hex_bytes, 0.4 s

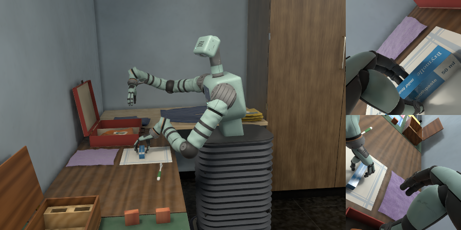R -260 361 1897, -1 100 -6, -19 -6 -98, 61, tips 13 2 104, 18 76 105, 3 76 105. L -199 603 1694, -21 98 -1, 98 21 7, 41, tips 13 -12 105, 18 -66 106, 3 -65 105. Base. Camera 625, -1 23 97, 100 3 0

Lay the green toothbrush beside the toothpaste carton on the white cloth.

8008008008008008003EF8008008008008008008008008007F27F27BC7D87EE8037A0800800800800800800800800800800800800
